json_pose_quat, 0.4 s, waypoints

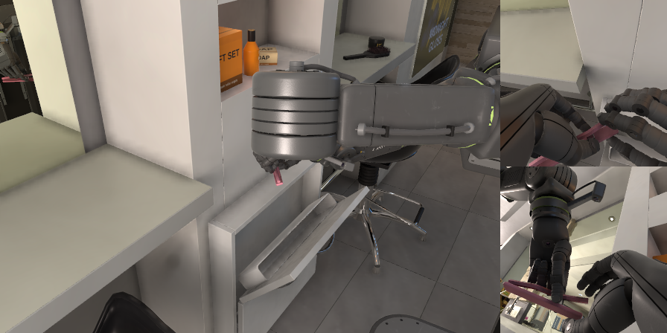R 462 100 879, 35 90 -25, 28 15 95, 36, tips 13 15 104, 18 64 105, 3 64 105, -10 64 102, -23 66 91. L 453 129 877, 2 -46 -89, -81 -53 26, 2, tips 14 -30 104, 13 -50 105, 5 -38 53, -9 -36 47, -18 -35 42. Camera 112 830 1337, 42 -75 -51, -87 -50 0
{"right": {"position": [0.462, 0.100, 0.879], "rotation": [0.051, 0.227, 0.756, 0.612], "gripper": 0.036, "thumb": [0.013, 0.015, 0.104], "index": [0.018, 0.064, 0.105], "middle": [0.003, 0.064, 0.105], "ring": [-0.010, 0.064, 0.102], "little": [-0.023, 0.066, 0.091]}, "left": {"position": [0.453, 0.129, 0.877], "rotation": [0.208, 0.866, -0.438, 0.118], "gripper": 0.002, "thumb": [0.014, -0.030, 0.104], "index": [0.013, -0.050, 0.105], "middle": [0.005, -0.038, 0.053], "ring": [-0.009, -0.036, 0.047], "little": [-0.018, -0.035, 0.042]}}

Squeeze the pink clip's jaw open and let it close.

{"right": {"position": [0.464, 0.105, 0.877], "rotation": [0.051, 0.228, 0.757, 0.610], "gripper": 0.033, "thumb": [0.013, 0.017, 0.104], "index": [0.018, 0.061, 0.105], "middle": [0.003, 0.062, 0.105], "ring": [-0.010, 0.061, 0.102], "little": [-0.023, 0.062, 0.091]}, "left": {"gripper": 0.001, "thumb": [0.015, -0.041, 0.101], "index": [0.015, -0.040, 0.101], "middle": [0.005, -0.037, 0.054]}}
